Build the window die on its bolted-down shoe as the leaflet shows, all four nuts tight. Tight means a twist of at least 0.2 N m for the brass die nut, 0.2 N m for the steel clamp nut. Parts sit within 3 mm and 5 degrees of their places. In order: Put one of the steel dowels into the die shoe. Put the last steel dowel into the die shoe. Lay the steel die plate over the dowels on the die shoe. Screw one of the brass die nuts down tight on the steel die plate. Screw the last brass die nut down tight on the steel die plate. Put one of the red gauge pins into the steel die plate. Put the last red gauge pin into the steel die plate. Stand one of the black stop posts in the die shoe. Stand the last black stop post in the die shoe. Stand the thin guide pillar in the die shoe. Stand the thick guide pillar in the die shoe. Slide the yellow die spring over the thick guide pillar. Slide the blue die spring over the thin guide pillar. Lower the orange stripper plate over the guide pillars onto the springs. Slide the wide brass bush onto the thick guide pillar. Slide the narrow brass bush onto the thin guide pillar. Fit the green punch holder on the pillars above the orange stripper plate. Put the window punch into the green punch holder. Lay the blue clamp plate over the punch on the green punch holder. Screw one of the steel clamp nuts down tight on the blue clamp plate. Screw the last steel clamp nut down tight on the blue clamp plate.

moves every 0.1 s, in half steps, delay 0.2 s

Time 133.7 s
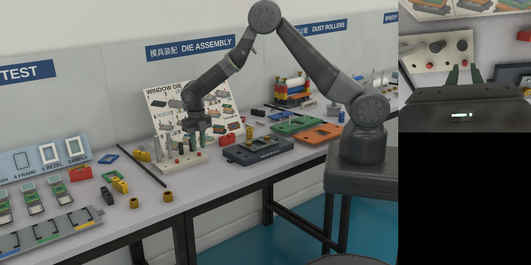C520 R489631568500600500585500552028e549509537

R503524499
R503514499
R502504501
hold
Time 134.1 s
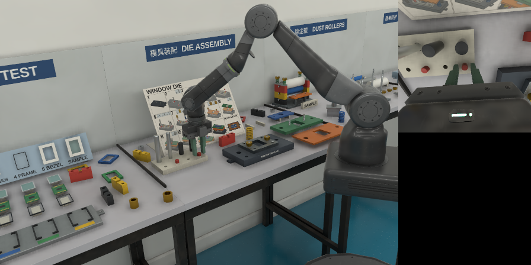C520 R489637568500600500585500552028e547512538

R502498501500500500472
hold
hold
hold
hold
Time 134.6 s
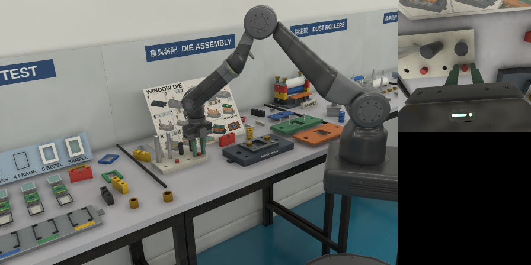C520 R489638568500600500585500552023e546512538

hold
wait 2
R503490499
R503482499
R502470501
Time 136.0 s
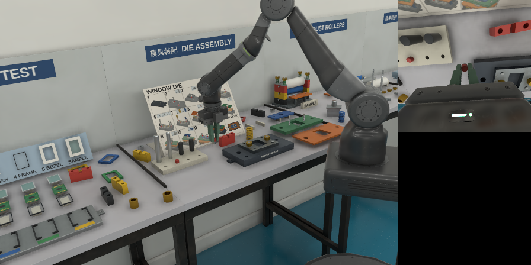C520 R511625575500600499585501552014e563498540

R596488530
R594490529
R590494528
R584496526
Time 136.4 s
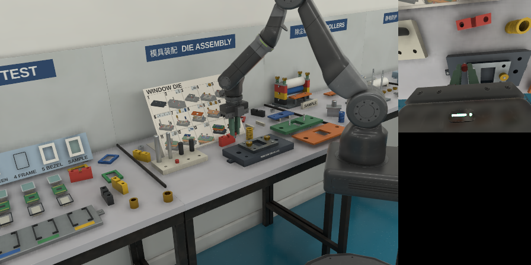C520 R532623582500600499585501552014e574491544

R580500526
R575506522
R565514519
R544520514
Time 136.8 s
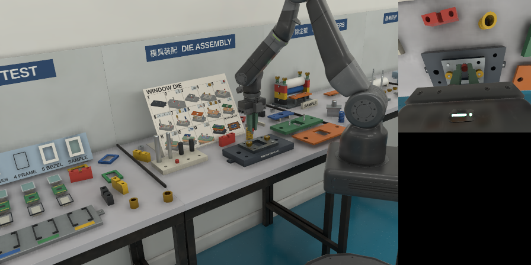C520 R549623588500600499585501552014e582488547

R523522506
R508514501
hold
hold
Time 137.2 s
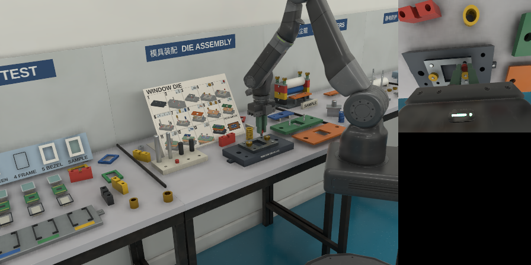C520 R556627590500600499585500552014e582489551

hold
R501504498
R501510498
R501512498
R502510501
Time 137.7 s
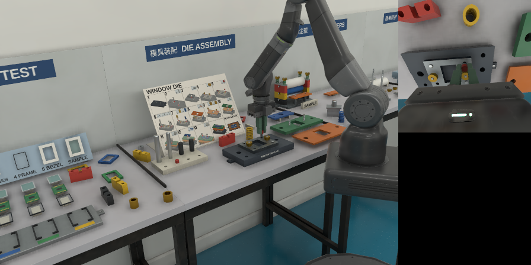C520 R555628589500600499585500552014e581490551

hold
hold
R501498498
hold
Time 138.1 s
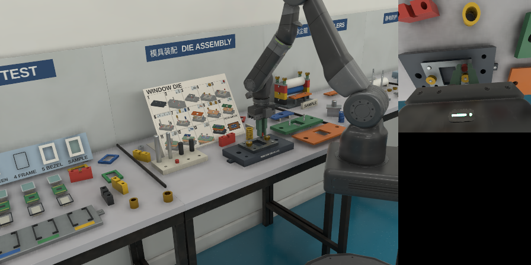C520 R555630590500600499585500552014e580490552

R501500498
R503508499
R503516499
R501512498
hold
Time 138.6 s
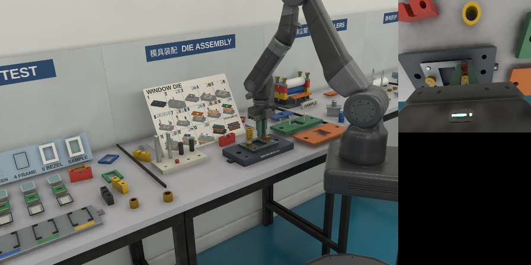C520 R555632590500600499585500552014e579491553

hold
R501500498500500500513
hold
hold
hold
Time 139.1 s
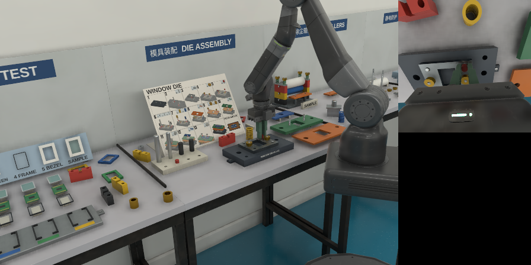C520 R555632590500600499585500552020e579492553

hold
hold
R501454498
R495412496
R477404488
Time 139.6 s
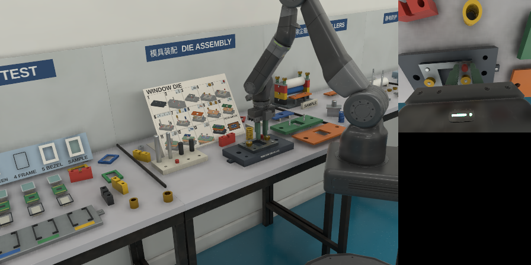C520 R555629590500600499585500552027e581490551

R452422479502500501500
R427456472
R411488464502500501500
R403508461503500503500
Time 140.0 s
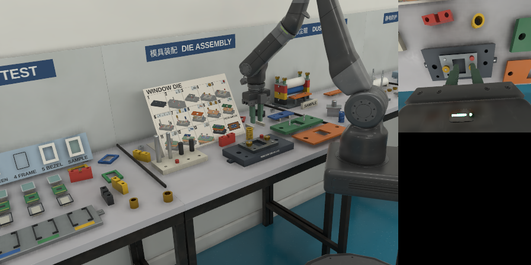C520 R545612585500600501585500552027e588484541

R403512461503500503500
R405514462503500503500
R406514460
R406514460503500503500
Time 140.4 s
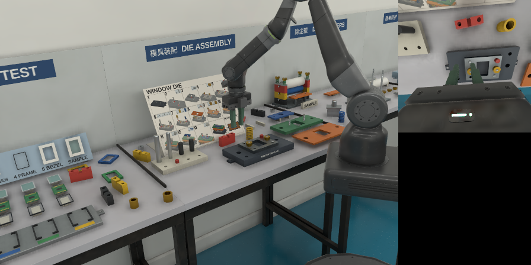C520 R524615577498600503585500552027e576488538

R405514462
R405512462503500503500
R408512461
R408512461503500503500
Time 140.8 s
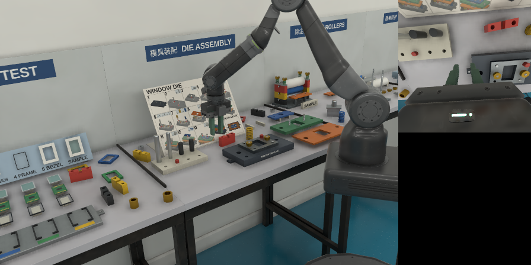C520 R502618569497600505585499552027e564496534

R407514463503500503500
R409516463503500503500
R413518465
R426526469501500503500
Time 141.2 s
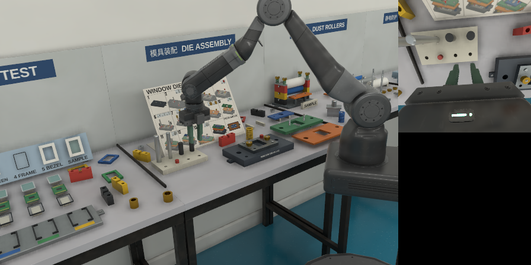C520 R482621560496600508585499552027e552505529

R442536477501500503500
R466536488501500503500
R487528495
R499514497
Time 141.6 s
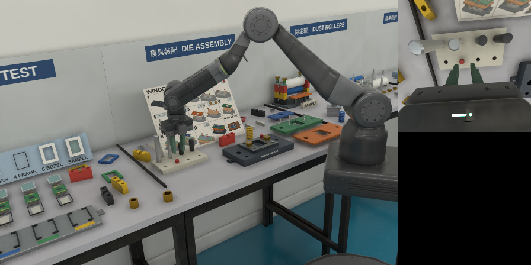C520 R468629555495599509586499552027e542515527

hold
R502498501
hold
hold
hold
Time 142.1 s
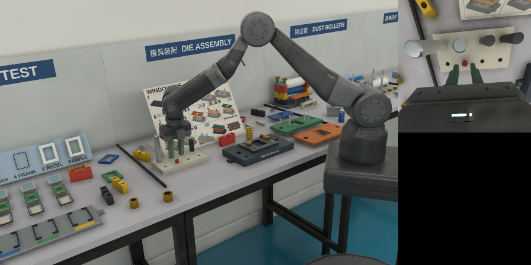C520 R468631555495599509585500552027e541516526

hold
hold
hold
R504498501
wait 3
R502512501
R502526501
R502530501
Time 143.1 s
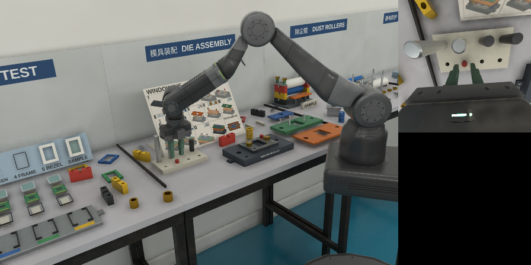C520 R468631555495599509585500552027e541517527

R502526501
R502514501
hold
hold
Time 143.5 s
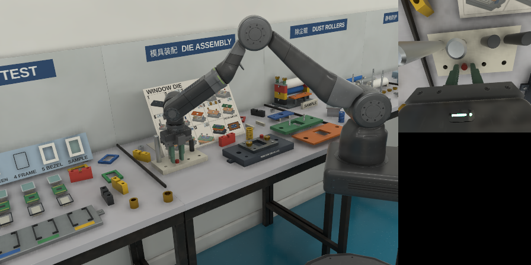C520 R468637555495599509585500552027e539520527

R503498499500500500473
hold
hold
hold
hold
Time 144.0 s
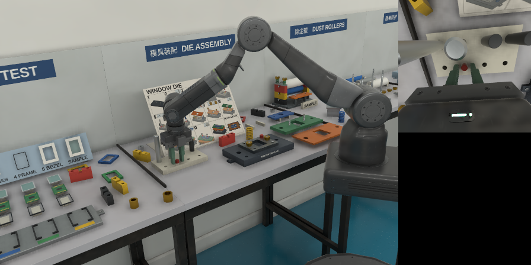C520 R468637555495599509585500552015e539520527

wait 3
R502490501
R502480501
R502470501
R506462500
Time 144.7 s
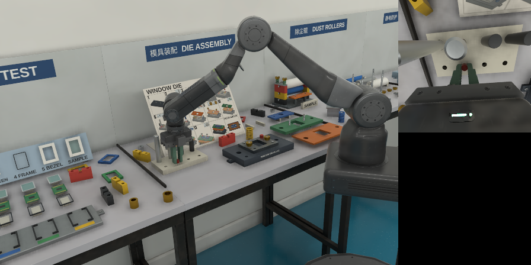C520 R468636555495599509585500552014e540519527

R528458504
R557458507
R581468510
R594480510
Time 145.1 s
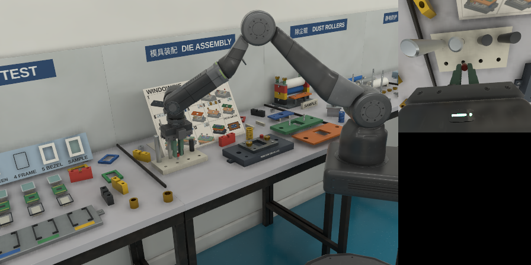C520 R472628555495599509585500552014e546511527

R598486510
R600486510
R600486510
R600486510
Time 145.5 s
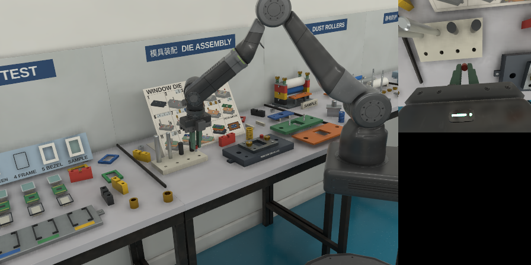C520 R492624557494599509585500552014e558499528

R598488511
R596488511
R592490509
R588494508
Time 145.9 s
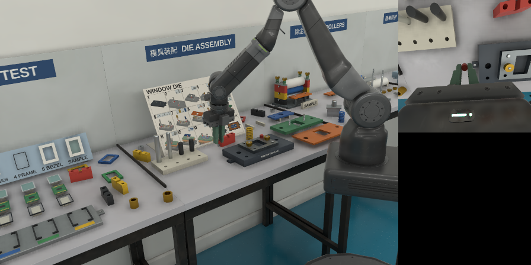C520 R514621560494599509585500552014e571490529

R584500509
R580504507
R572512507
R564520506
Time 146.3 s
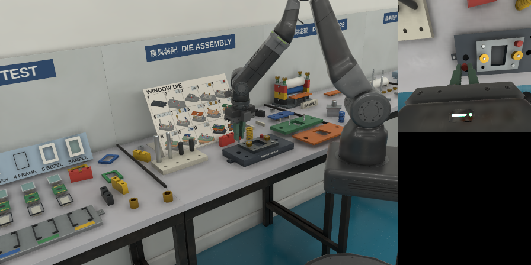C520 R533621562495599509585500552014e580485530

R539526503
R518524502
R506514500
hold
